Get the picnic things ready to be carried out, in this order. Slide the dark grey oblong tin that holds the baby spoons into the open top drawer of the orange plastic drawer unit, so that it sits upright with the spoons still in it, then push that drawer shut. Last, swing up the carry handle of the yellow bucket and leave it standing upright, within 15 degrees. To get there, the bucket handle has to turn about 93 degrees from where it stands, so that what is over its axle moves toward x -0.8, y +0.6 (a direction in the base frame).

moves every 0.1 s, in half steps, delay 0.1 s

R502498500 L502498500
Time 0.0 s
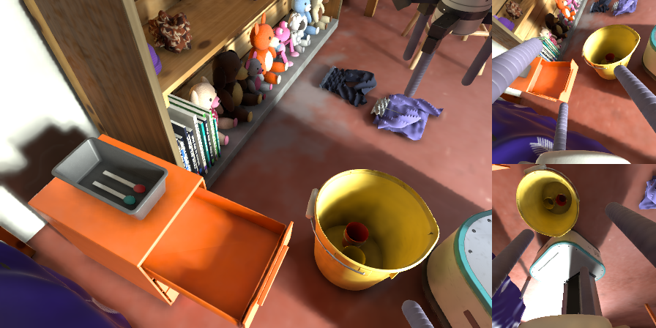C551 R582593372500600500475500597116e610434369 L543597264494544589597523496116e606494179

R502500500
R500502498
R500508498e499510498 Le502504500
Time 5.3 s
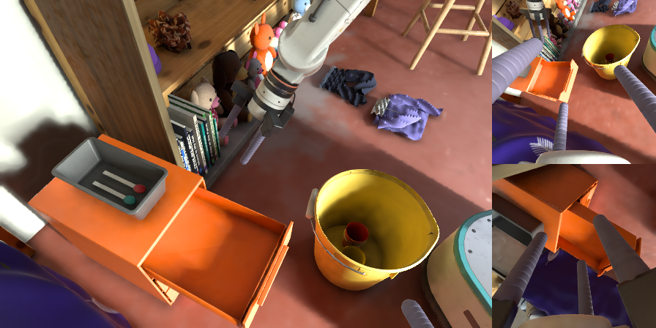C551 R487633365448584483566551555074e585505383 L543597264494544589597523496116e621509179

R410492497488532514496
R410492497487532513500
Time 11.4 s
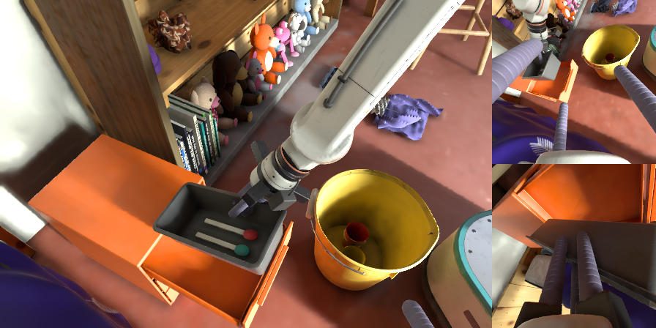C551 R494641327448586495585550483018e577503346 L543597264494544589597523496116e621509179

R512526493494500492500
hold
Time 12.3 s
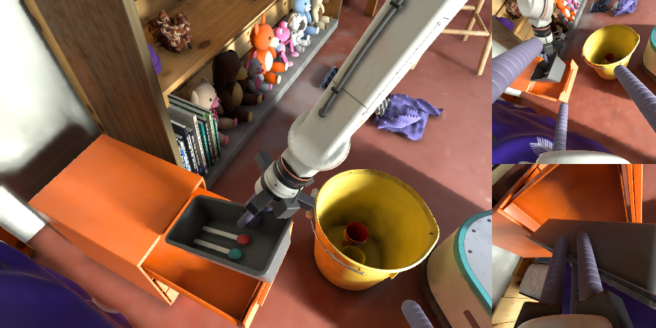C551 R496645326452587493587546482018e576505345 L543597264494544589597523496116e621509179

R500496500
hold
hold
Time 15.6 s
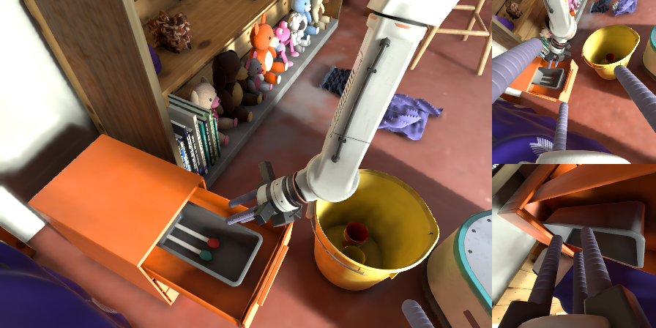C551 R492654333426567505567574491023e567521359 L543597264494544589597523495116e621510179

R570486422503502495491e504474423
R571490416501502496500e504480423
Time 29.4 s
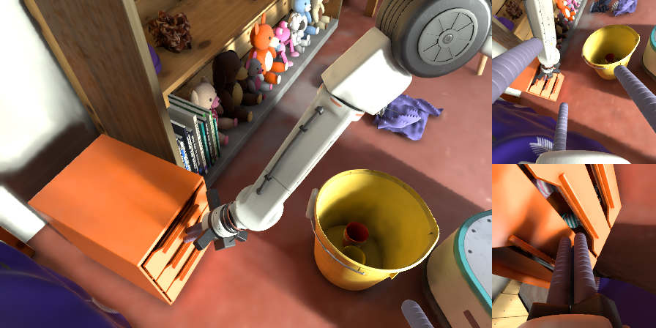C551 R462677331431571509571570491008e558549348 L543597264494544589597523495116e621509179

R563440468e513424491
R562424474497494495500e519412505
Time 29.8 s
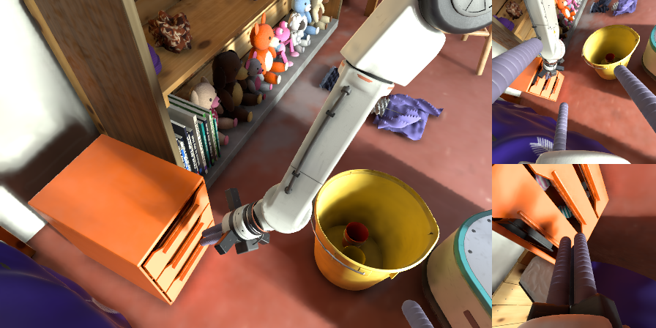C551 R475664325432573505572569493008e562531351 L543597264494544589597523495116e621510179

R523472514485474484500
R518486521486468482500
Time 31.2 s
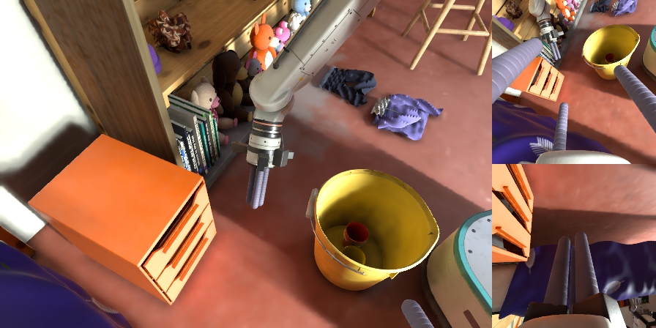C551 R503657342487578438585541533018e577535397 L543597264494544589597523496116e621510179

R563498529484468488525
R563498529486466488500
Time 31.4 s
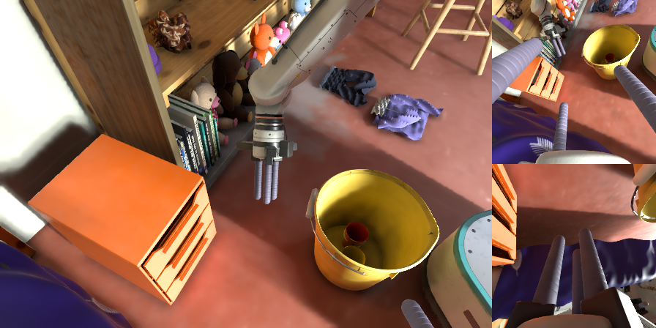C551 R509657346498574433583539540027e578538400 L543597264494544589597523496116e621510179

R563496528486464490539
R563496528487464493500
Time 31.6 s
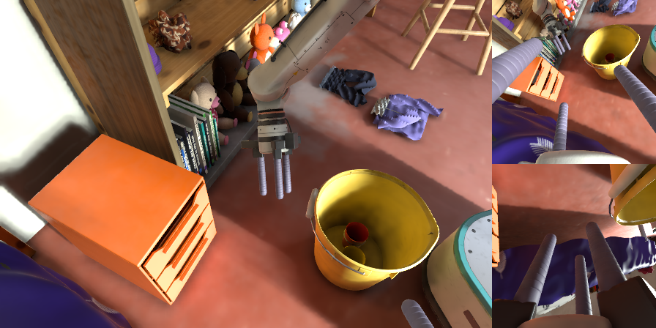C551 R518657350513569429577538551057e579543402 L543597264494544589597523496116e621510179

R561496527487466493539
R557494526487468493500
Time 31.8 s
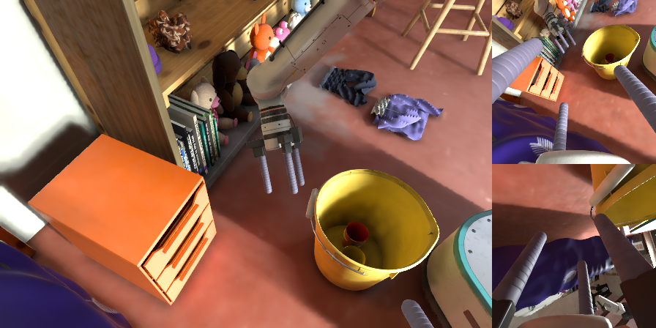C551 R525657354524565428571539559087e579546403 L543597264494544589597523496116e621510179

R554496525489470493517
R539496518493478496500
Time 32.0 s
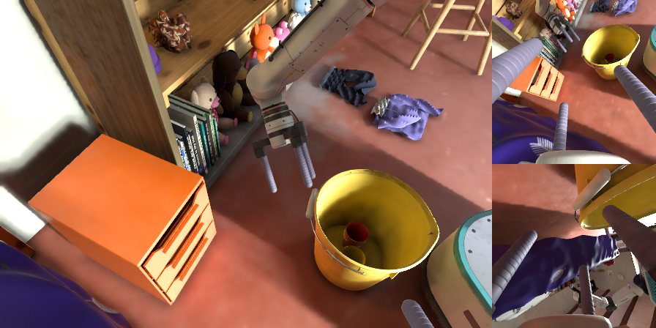C551 R529657356532562428566540564108e579547403 L543597264494544589597523496116e621510179

R522496509497486497500
R511498505
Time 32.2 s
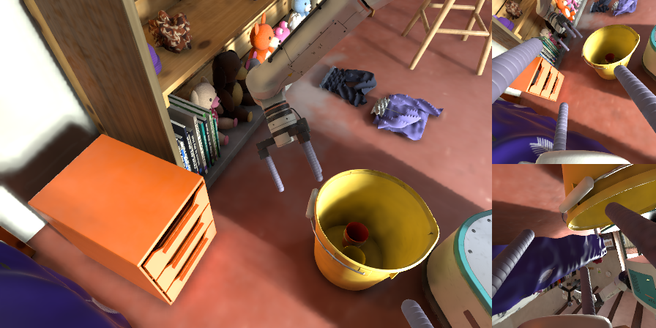C551 R534656359540559430560541569116e578549403 L543597264494544589597523495116e621510179

hold
hold
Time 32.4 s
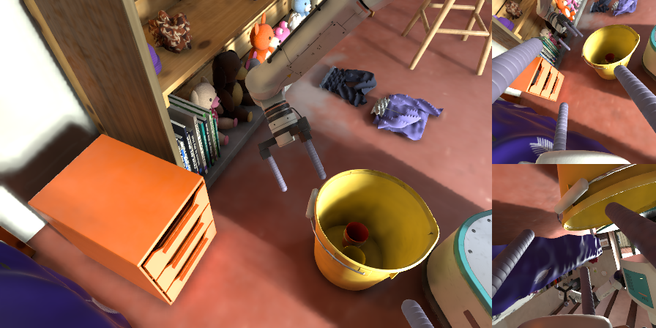C551 R535656359542559431559541570116e578549403 L543597264494544589597523496116e621510179

hold
R507512487
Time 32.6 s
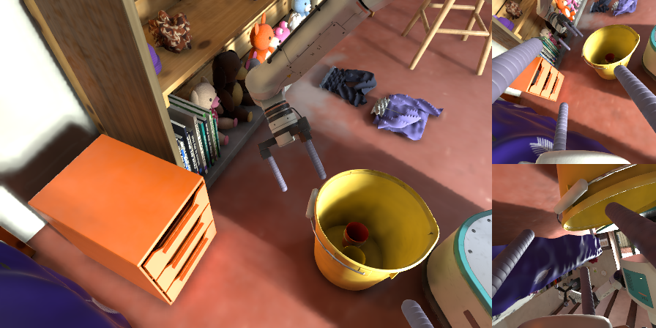C551 R535657359542559431559540570116e578549403 L543597264494544589597523496116e621510179

R516528475500498500500
R522540466500496500500
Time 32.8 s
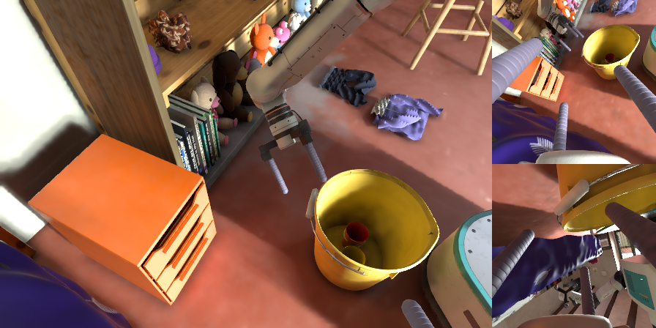C551 R537660356542559431559540570116e577550402 L543597264494544589597523496116e621510179

R525544463500496502500
R527538463
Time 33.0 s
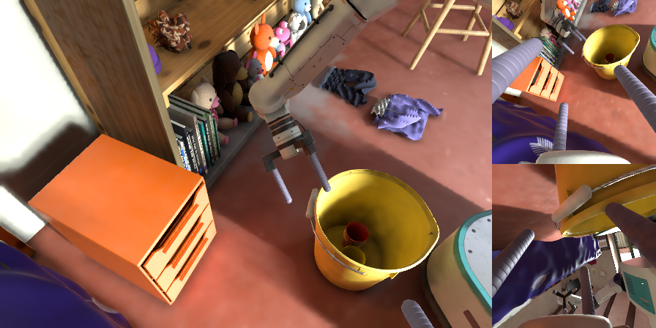C551 R539665352543558431558541571116e575552400 L543597264494544589597523496116e621510179

R524528467
R521514474
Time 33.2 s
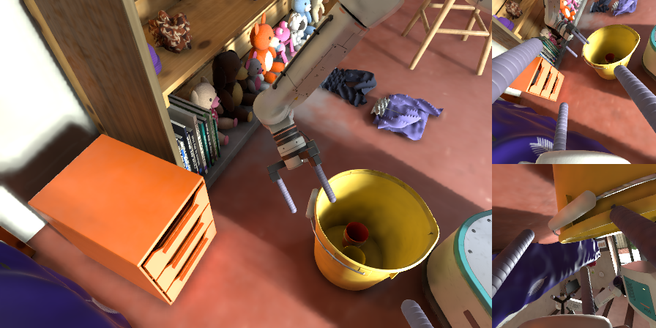C551 R542668349543558431557541571116e575553400 L543597264494544589597523496116e621510179

R517502479
R509484490
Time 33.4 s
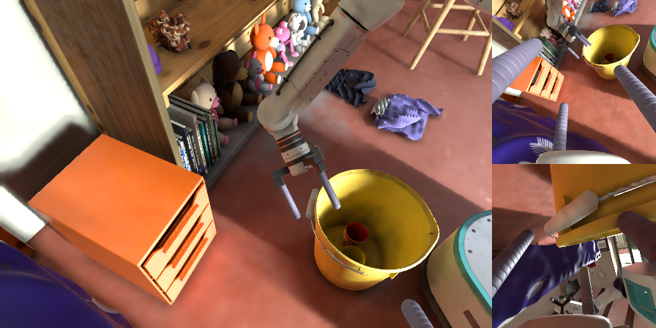C551 R544669346543559431557541571116e575553399 L543597264494544589597523495116e621510179

R503472497
R502466500
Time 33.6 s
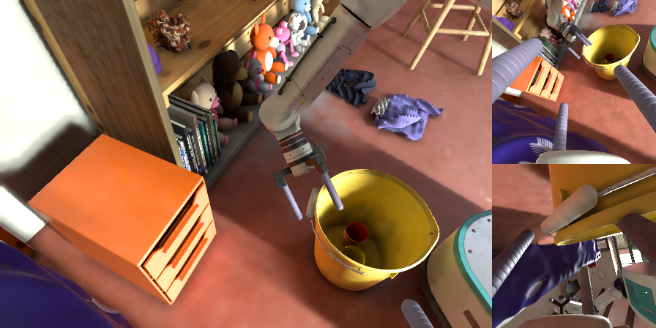C551 R544667346543559431557541571116e576550400 L543597264494544589597523495116e621510179

R502466500
R501468502
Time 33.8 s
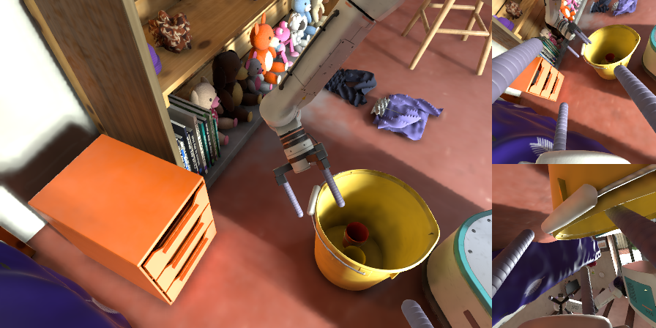C551 R545663346543559431557541571116e577548401 L543597264494544589597523495116e621510179

R501466502
R506454501
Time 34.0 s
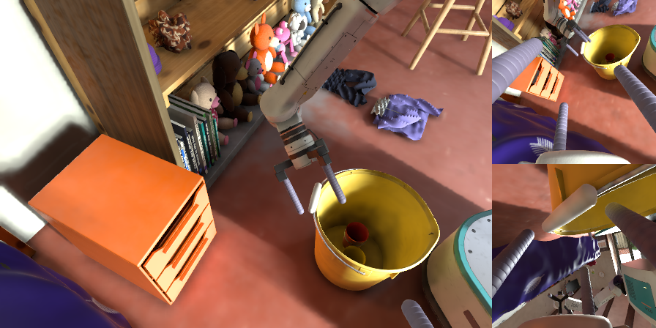C551 R545661346543559431557541571116e577547402 L543597264494544589597523495116e621510179

R513440499
R521434497
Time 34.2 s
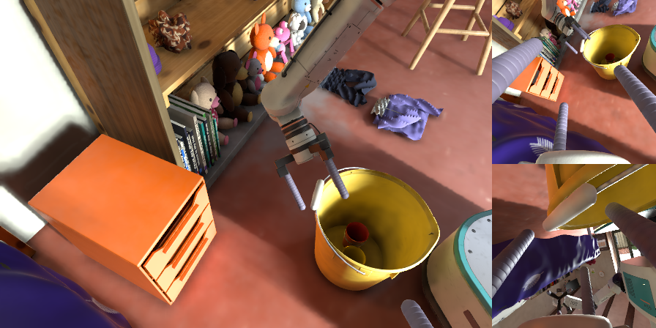C551 R546653346543559431557541571116e581541405 L543597264494544589597523495116e621510179

R529432492
R538436487e538460523
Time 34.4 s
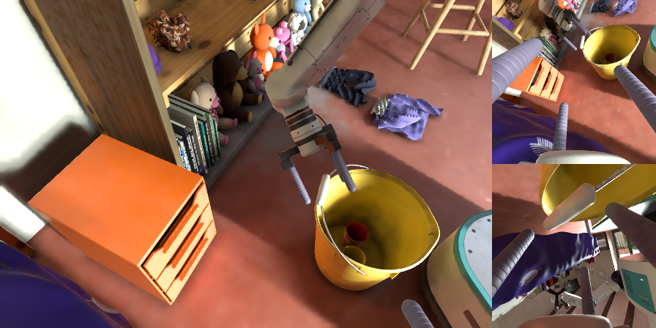C551 R549646346542559431557541571116e585535407 L543597264494544589597523495116e621510179

R545440484500498498500e538462521
R550446481
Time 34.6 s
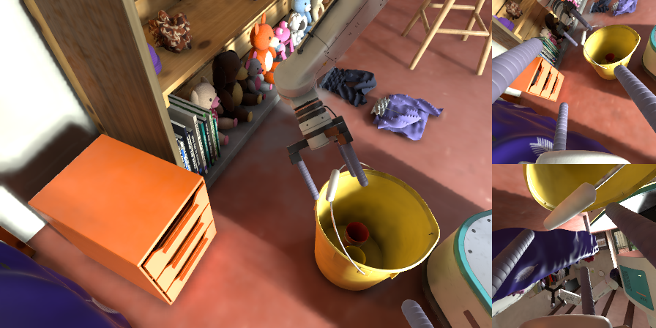C551 R554640344543559432557541571116e590530410 L543597264494544589597523495116e621510179

R554452480
R560460480
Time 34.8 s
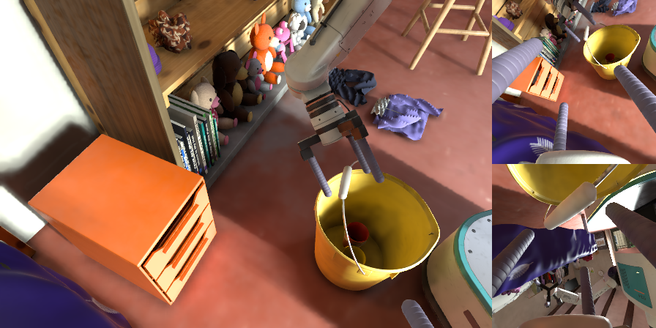C551 R560635342543559432557540571116e595526412 L543597264494544589597523495116e621510179

R563466476
R566476475
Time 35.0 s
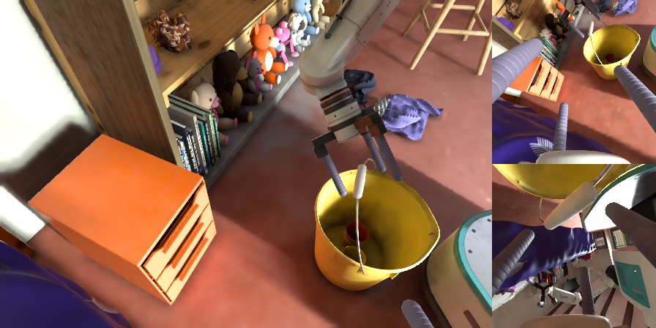C551 R565632340543559432557541571116e597524413 L543597264494544589597523495116e621510179

R565482477
R550488481
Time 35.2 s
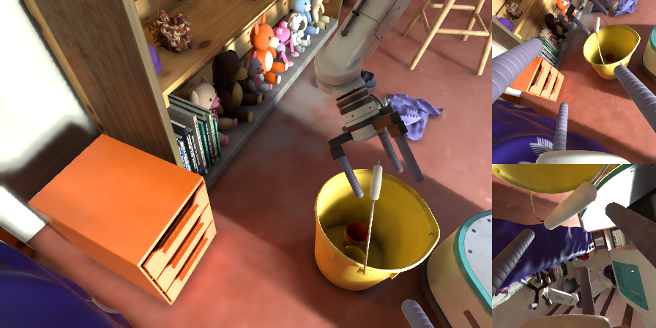C551 R574629337543559432557540571116e603518414 L543597264494544589597523495116e621510179

R529492491
R503490505
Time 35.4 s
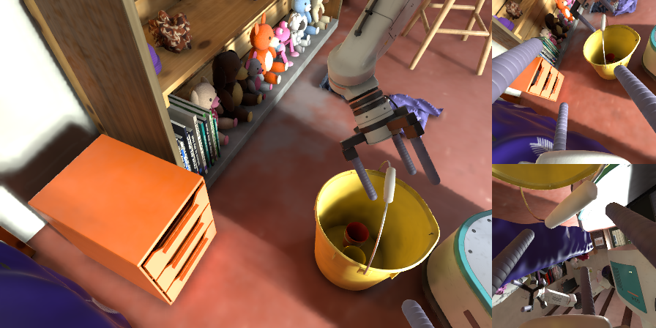C551 R577629336543559432557541571116e604517415 L543597264494544589597523495116e621510179

R479484520
R458470537e503500503
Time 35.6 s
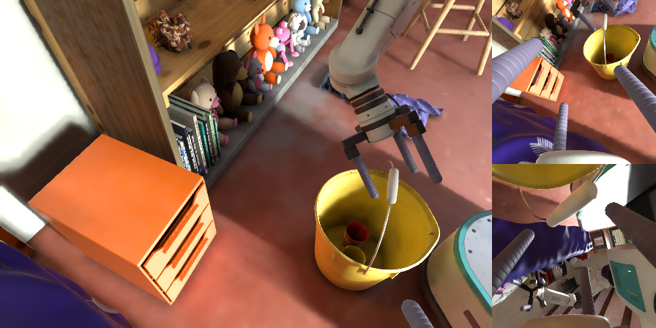C551 R575627338543559432557540571116e605517414 L543597264494544589597523495116e621510179

R447456551
R449448551
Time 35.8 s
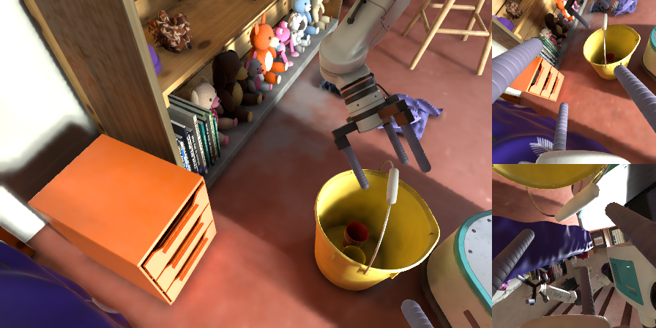C551 R570624342543559432557540571116e605517415 L543597264494544589597523495116e621510179

R459448544
R474460533
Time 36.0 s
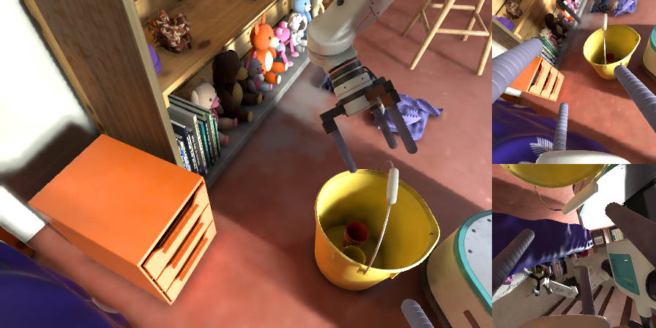C551 R564617349543559432557540571116e607514414 L543597264494544589597523495116e621510179

R485476519
R494490507
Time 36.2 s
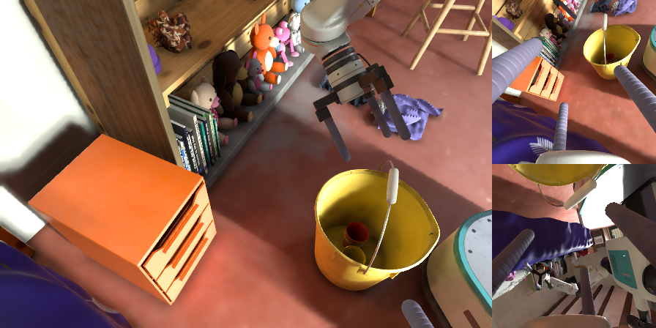C551 R562614351543559432557540571116e607513414 L543597264494544589597523496116e621510179

R500496500
hold
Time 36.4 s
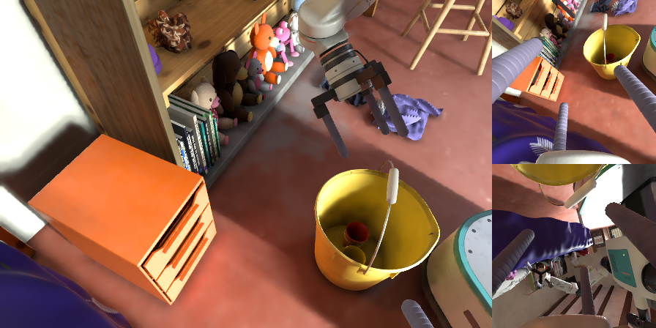C551 R562614351544559432557540571116e607513414 L543597264494544589597523496116e621510179

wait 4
R502500499
hold
hold
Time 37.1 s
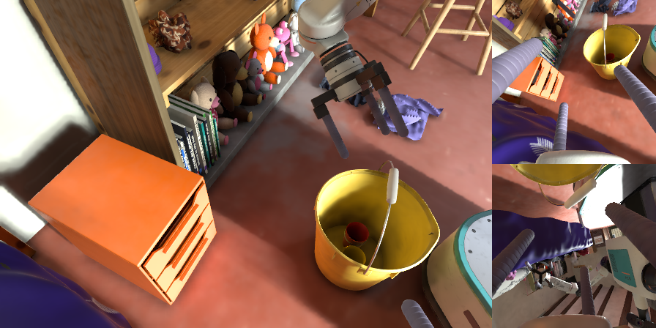C551 R562614351544559432557540571116e607513414 L543597264494544589597523495116e621510179

R502496500
hold
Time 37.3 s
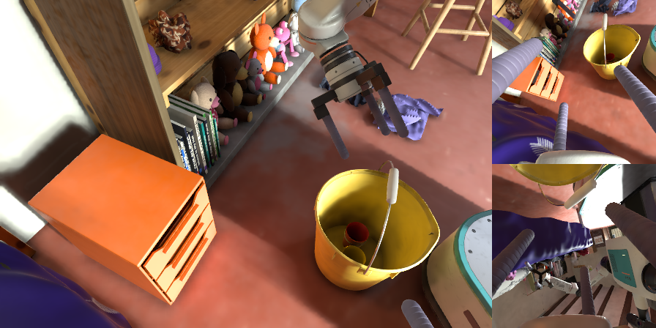C551 R562614351544559432557540571116e607513414 L543597264494544589597523495116e621510179

hold
hold
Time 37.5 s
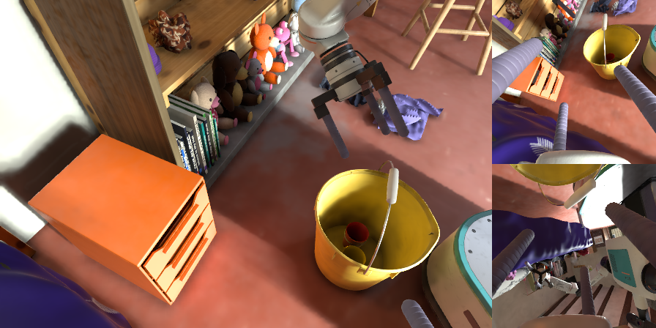C551 R562614351544559432557540571116e607513414 L543597264494544589597523495116e621510179

hold
hold
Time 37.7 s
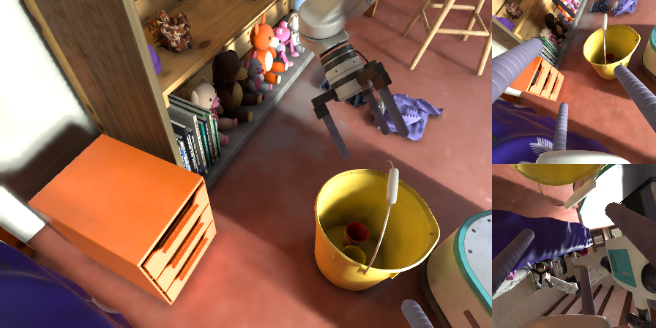C551 R562614351544559432557540571116e607513414 L543597264494544589597523495116e621510179

hold
hold
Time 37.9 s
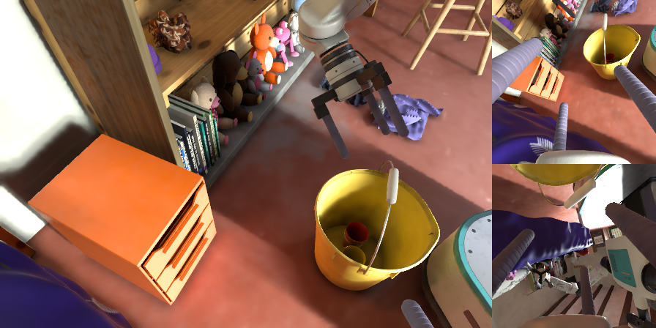C551 R562614351544559432557540571116e607513414 L543597264494544589597523495116e621510179

hold
hold
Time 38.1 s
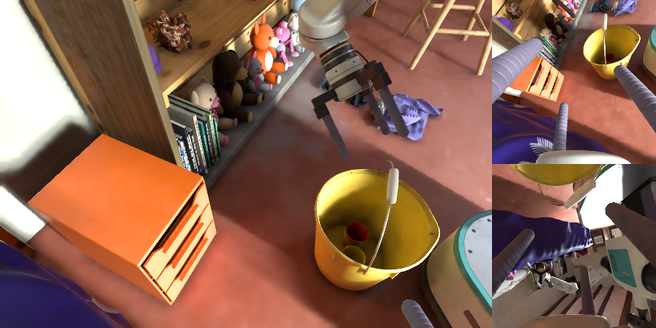C551 R562614351544559432557540571116e607513414 L543597264494544589597523495116e621510179

done
